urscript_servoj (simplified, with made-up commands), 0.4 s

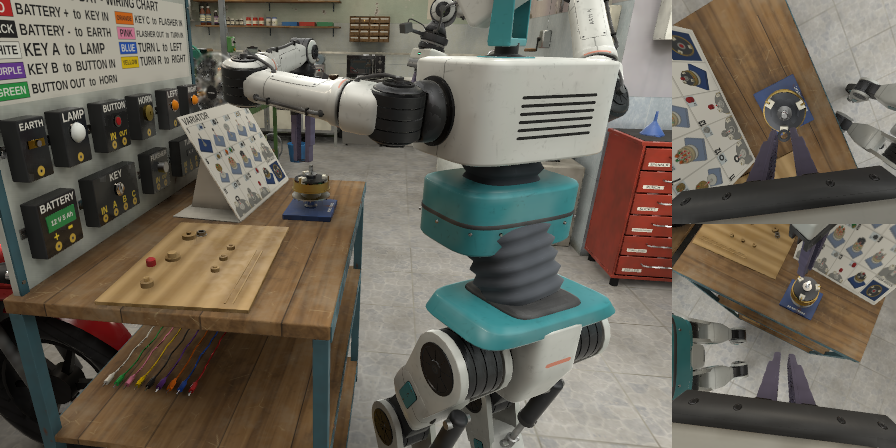R joints 149 18 -131 100 -28 58 -28, 422 -27 1088, 7 28 -96, 97 -23 0, 14. L joints 98 40 -86 86 95 -100 -4, 515 225 983, 0 1 -100, -77 -64 0, 23. Torso joints 331. Base. Camera -633 664 1264, 85 -40 -36, -42 -91 1
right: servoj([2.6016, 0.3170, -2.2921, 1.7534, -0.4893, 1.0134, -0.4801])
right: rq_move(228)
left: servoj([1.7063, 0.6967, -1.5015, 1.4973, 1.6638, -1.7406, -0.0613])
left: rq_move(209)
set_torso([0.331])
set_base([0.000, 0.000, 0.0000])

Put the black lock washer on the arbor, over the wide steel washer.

right: servoj([2.6017, 0.3167, -2.2915, 1.7531, -0.4891, 1.0122, -0.4798])
left: servoj([1.6829, 0.6067, -1.5006, 1.4218, 1.6402, -1.7172, -0.0503])
left: rq_move(217)
set_base([0.000, 0.000, 0.0001])
